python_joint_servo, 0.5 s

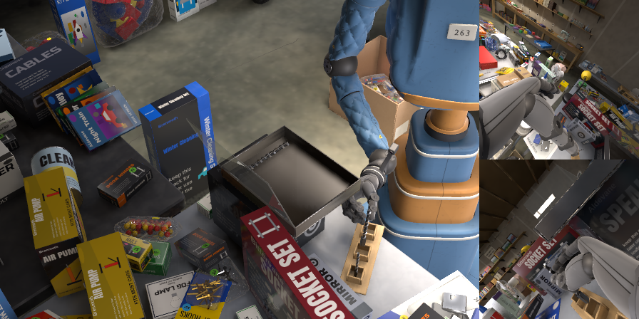R joints -9 15 -26 84 -103 -56 -155, 450 -272 145, 98 20 0, 20 -97 12, 5, tips 17 34 123, 24 56 125, 6 55 125, -14 43 57. L joints 54 13 -12 98 55 -87 62, 580 81 521, -6 -86 -50, -99 -2 16, 96, tips 17 13 122, 29 -106 124, 6 -107 125, -18 -107 121. Torso joints 466. Camera 1415 -426 1311, -70 -10 -71, -8 100 -6
right.servo_j([-0.162, 0.262, -0.457, 1.474, -1.799, -0.981, -2.706])
right.gripper.move(0.005)
right.move_thumb(0.017, 0.034, 0.123)
right.move_index(0.024, 0.056, 0.125)
right.move_middle(0.006, 0.055, 0.125)
right.move_ring(-0.014, 0.043, 0.057)
left.servo_j([0.934, 0.224, -0.209, 1.703, 0.953, -1.526, 1.089])
left.gripper.move(0.096)
left.move_thumb(0.017, 0.013, 0.122)
left.move_index(0.029, -0.106, 0.124)
left.move_middle(0.006, -0.107, 0.125)
left.move_ring(-0.018, -0.107, 0.121)
torso.move(0.466)

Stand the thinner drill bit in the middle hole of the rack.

right.servo_j([-0.162, 0.257, -0.448, 1.475, -1.773, -0.962, -2.714])
right.gripper.move(0.000)
right.move_thumb(0.020, 0.061, 0.112)
right.move_index(0.023, 0.043, 0.119)
right.move_middle(0.006, 0.039, 0.116)
right.move_ring(-0.013, 0.043, 0.057)
